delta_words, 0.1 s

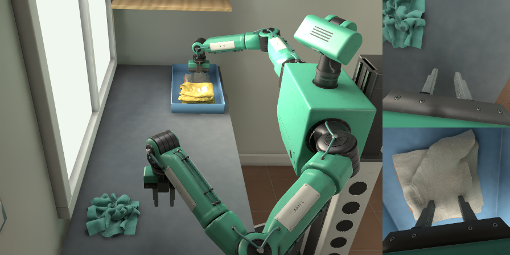R 72 979 1924, 0 100 0, 100 0 3, 50. L -53 842 857, 1 100 -1, 100 -1 4, 35. Base. Camera 1782, 2 55 83, 100 -3 0

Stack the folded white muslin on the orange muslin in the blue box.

R down 2 near 6 tipaway 0 L tipaway 0 B500500500
